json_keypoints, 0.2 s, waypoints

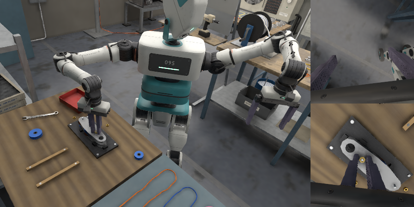R 420 -293 73, 0 0 -100, -10 -99 0, 19. L 398 429 241, 0 0 -100, 0 -100 0, 128. Base. Camera 1155 -7 845, -79 -3 -61, -11 99 9
{"right": {"points": [420.1, -293.6, 193.2, 422.1, -274.0, 73.2, 418.1, -312.8, 73.1]}, "left": {"points": [398.4, 428.7, 361.5, 398.5, 354.7, 241.4, 398.4, 502.7, 241.5]}, "base": [0.0, 0.0, 0.000]}

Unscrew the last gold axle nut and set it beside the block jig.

{"right": {"points": [420.1, -293.6, 193.2, 430.9, -277.1, 73.2, 409.4, -309.7, 73.2]}, "left": {"points": [398.4, 428.7, 361.6, 398.6, 354.7, 241.6, 398.4, 502.7, 241.6]}, "base": [0.1, 0.1, 0.000]}
